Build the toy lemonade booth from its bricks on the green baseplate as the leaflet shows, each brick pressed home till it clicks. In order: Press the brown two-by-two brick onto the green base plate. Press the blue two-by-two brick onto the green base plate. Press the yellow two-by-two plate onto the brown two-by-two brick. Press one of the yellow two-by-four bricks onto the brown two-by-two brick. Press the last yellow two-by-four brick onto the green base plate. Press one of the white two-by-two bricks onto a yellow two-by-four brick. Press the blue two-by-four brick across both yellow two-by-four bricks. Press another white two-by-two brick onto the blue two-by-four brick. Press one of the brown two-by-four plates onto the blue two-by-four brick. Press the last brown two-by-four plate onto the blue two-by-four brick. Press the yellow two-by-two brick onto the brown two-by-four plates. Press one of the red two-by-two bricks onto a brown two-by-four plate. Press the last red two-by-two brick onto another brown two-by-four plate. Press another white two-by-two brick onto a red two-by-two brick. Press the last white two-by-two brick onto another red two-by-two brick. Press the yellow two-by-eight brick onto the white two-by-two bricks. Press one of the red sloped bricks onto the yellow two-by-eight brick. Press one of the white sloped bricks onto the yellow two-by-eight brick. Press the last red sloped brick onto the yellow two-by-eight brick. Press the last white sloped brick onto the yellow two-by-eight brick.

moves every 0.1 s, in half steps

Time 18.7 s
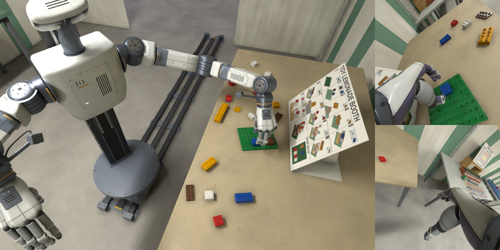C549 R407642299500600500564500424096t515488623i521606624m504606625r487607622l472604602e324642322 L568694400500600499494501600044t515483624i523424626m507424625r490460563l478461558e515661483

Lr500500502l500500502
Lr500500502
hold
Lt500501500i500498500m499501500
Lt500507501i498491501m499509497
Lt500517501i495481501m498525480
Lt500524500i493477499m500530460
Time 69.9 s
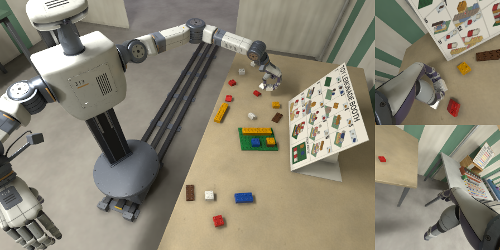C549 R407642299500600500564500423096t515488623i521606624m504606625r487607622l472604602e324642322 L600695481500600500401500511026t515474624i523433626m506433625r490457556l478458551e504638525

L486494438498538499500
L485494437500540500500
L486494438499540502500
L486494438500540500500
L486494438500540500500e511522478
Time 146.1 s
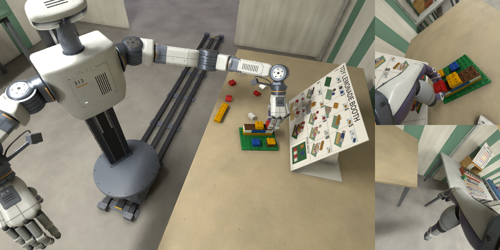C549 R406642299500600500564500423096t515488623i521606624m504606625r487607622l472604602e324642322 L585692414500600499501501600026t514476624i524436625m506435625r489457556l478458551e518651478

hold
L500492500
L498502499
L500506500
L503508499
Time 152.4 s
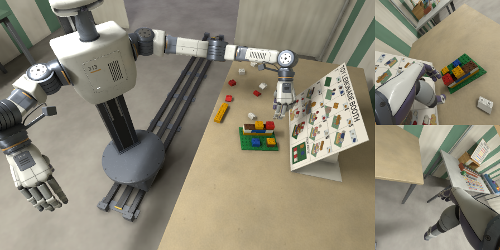C549 R403642324500600500558500418096t515488623i521606624m504606625r487607622l472604602e323642350 L590681424499600497509503600044t515483624i524424626m507424626r490460566l479461559e529647492

B462555471
B460554471
B461552472
B462549474
B465543476
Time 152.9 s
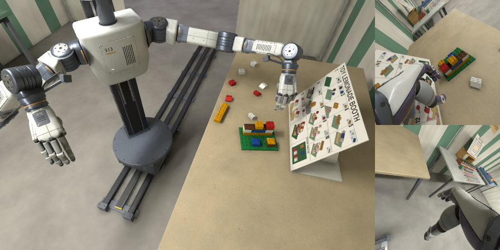C549 R399641357500600500549500413096t515488623i521606624m504606625r487607622l472604602e322642391 L596681437499600497519503598044t515483624i524424626m507424626r490460566l479461559e542647511

B468537479
B474529483
B480522487
B488513492
B495506497
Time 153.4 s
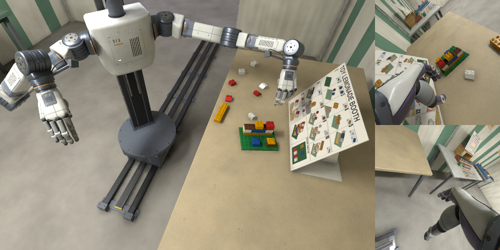C549 R397641373500600500544500410096t515488623i521606624m504606625r487607622l472604602e322642415 L597681443499600497524503597044t515483624i524424626m507424626r490460566l479461559e548647521

hold
hold
hold
hold
hold
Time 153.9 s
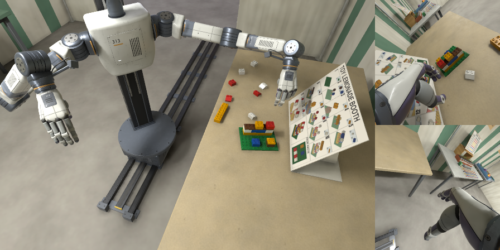C549 R397642373500600500544500410096t515488623i521606624m504606625r487607622l472604602e322642415 L597681443499600497524503597044t515483624i524424626m507424626r490460566l479461559e549647521

hold
hold
L493488512500496500500t500504500i499496500m500496500
L484478526500492500500
L469484551500484500500i500497500
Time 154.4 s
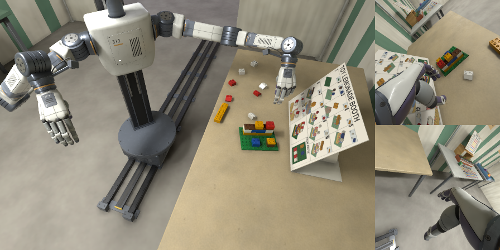C549 R397642372500600500544500410096t515488623i521606624m504606625r487607622l472604602e322642415 L595678446499600497520503598051t515486624i523420626m507420626r490460566l479461559e549648526

L454502571500478500500
L445516586502472501500
L442522591502470501500
L439526592502470501500
L438528591500470500500
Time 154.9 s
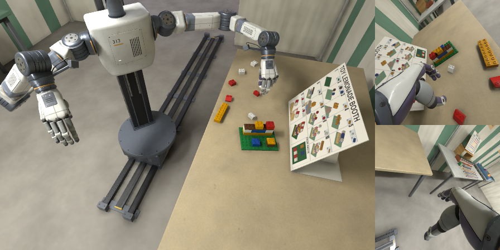C549 R397642373500600500544500410096t515488623i521606624m504606625r487607622l472604602e322642415 L582683467501600498496502600052t515487624i524420626m507420626r490460566l479461559e547643561

L439528589502470501500
L440528590501470503500e450388594
L440528590501470503500e444394576
L442528591502470501500
L442530591502470501500
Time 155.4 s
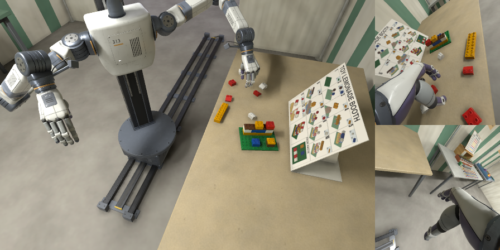C549 R397642373500600500544500410096t515488623i521606624m504606625r487607622l472604602e322642415 L567690490501600500470501595052t515487624i524420626m507420626r490460566l479461559e535616584

L444530588502470501500
L451530576502474501500
L458528561502478501500
L472524542501484503500
L484520526499490502500
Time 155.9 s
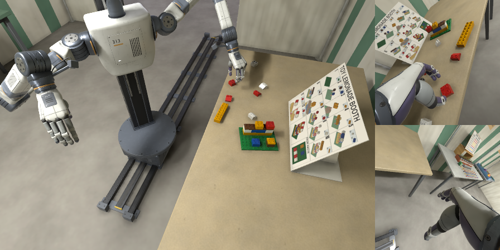C549 R397642373500600500544500410096t515488623i521606624m504606625r487607622l472604602e322642415 L557697506500600500452500588052t515487624i524420626m507420626r490460566l479461559e524600590

L494512510500496500500
hold
hold
hold
L500520500t500494500i500505500m500506500
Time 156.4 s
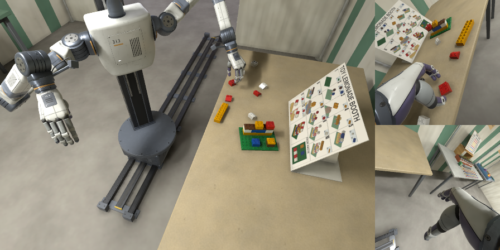C549 R397642373500600500544500410096t515488623i521606624m504606625r487607622l472604602e322642415 L556698506500600500452500587051t515486624i524420626m507420626r490460566l479461559e523601591

L500540500
L501544498t500495500i500505500m500506500
L501532498t500496500i500506500m500506500
L500516500t500496500i500506500m500506500
Lt500496500i500506500m500506500
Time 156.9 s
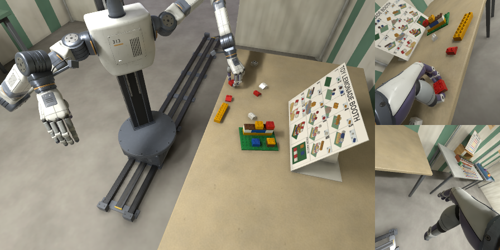C549 R397642373500600500544500410096t515488623i521606624m504606625r487607622l472604602e322642415 L556706506500600500451500587033t515478624i524430626m507431626r490460566l479461559e527608591

Lt500496500i500506500m500506500
Lt500496500i500506500m500506500
Lt500501500i500504500m500501500
L500496500t501489498i499505499m499505498r500500499l500500499
L500482496t502477494i498509497m499509496r500500497l500500498
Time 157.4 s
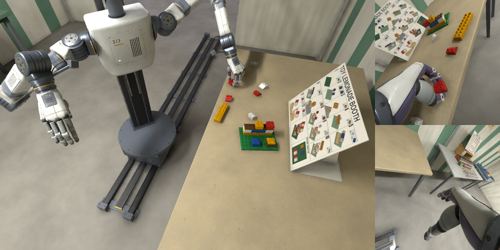C549 R397642373500600500544500410096t515488623i521606624m504606625r487607622l472604602e322642415 L556705506500600500451500587028t515477624i524435626m506435626r490460566l479461559e527608591

L500468484500502500500t503469490i498513495m499513494l501500497
L501462456501508503500t503471490r500500497
L503466427501514503500t503471490i498515495m500515494r500500497l501499498
L507472401500518500500r500500497l500500498e549548462
L508478388500520500500m499515494r500500497l500500498e558580458
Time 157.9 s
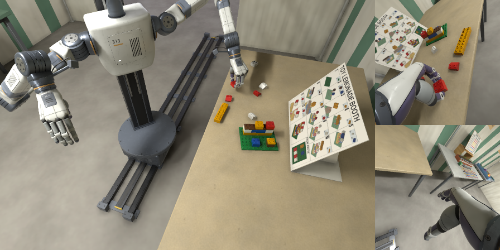C549 R397642373500600500544500410096t515488623i521606624m504606625r487607622l472604602e322642415 L557697490500600501460499592026t515475624i524434625m507435625r490460561l479461555e532609586

L508480380498520499500e561602450
L508482380497520501500r500499497l500499498
L508480380498522499500
L508482380500522500500
L508482380500520500500t502471490r500499498l500499499
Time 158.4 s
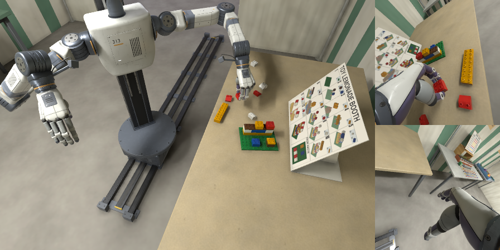C549 R397642373500600500544500410096t515488623i521606624m504606625r487607622l472604602e322642415 L559692460499600500478499598026t515475624i523434625m506435625r490459558l479460552e545638569

L508484380500520500500
L508482380498520499500
L506482379498522499500r499499499l500499499
L506484379500522500500
L505486384500520500500e490520367
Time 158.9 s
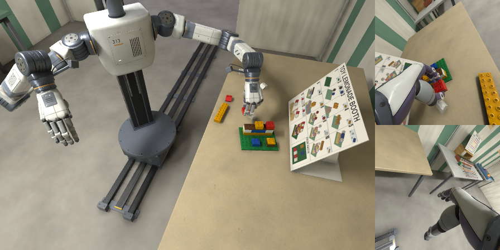C549 R397642373500600500544500410096t515488623i521606624m504606625r487607622l472604602e322642415 L560688430498600501496499600026t515475624i523434625m506435625r490458556l478458551e548658536

L504492397498516499500e487504387
L504500420498514499500
L503510453
L503516480
L502514497
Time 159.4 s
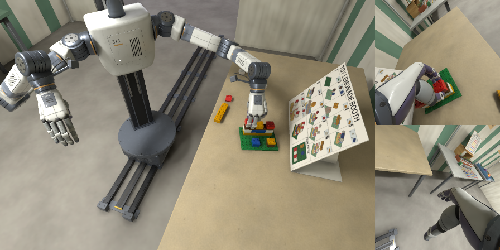C549 R397642373500600500544500410096t515488623i521606624m504606625r487607622l472604602e322642415 L561689416498600500504500600026t515475624i523434625m506435625r489458556l478458551e545659516

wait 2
L500500500
hold
L500502500500502500500
L498506499501504498500
L498508499501506498500
